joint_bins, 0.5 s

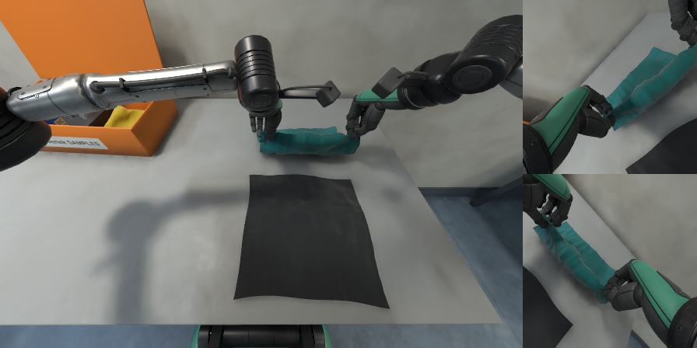R joints 86 72 -62 124 69 -72 37, 522 -224 91, -1 -1 -100, 97 24 -2, 0, tips 15 44 122, 18 58 125, 3 55 124, -13 52 121, -27 53 109. L joints 106 27 -88 108 56 -82 73, 538 -23 69, 0 2 -100, -99 17 0, 0, tips 15 -45 121, 19 -58 125, 4 -56 124, -13 -53 122, -27 -55 110. Torso joints 142. Base. Head 0 38. Camera 197 0 369, 60 0 -80, 0 -100 0

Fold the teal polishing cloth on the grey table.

124 134 127 135 126 132 131 0 128 128 128 128 128 128 128 128 128 128 128 128 128 128 128 126 129 125 135 125 127 134 0 128 128 128 128 128 128 128 128 128 128 128 128 128 128 128 128 128 128 128 128 128
